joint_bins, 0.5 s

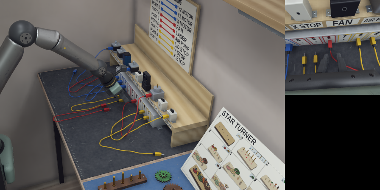R joints 78 30 -3 101 -6 15 10, 140 -637 61, 5 -56 -82, -100 -9 0, 22. Torso joints 434. Camera -1267 -195 1025, 79 -30 -54, -33 -94 4

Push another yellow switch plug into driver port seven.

88 136 104 126 125 124 156 50 128
